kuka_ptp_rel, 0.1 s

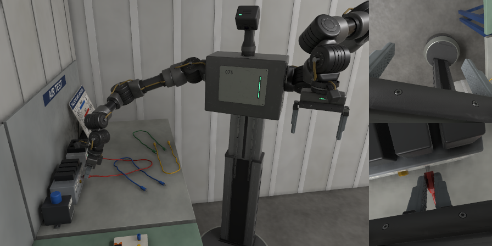R joints 45 65 -60 76 -62 -34 148, 491 -641 959, 20 -33 -92, -86 -52 0, 13. L joints 138 25 -134 87 -74 44 140, 554 305 1372, 0 0 -100, 0 -100 0, 110. Torso joints 926. Base. Camera 1400 246 1710, -85 -36 -38, -38 92 0

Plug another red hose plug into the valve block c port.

R: PTP_REL {A1 0.14, A2 -0.15, A3 -0.07, A4 -0.49, A5 0.20, A6 -0.09, A7 -0.46}
R: GRIP(0.2)
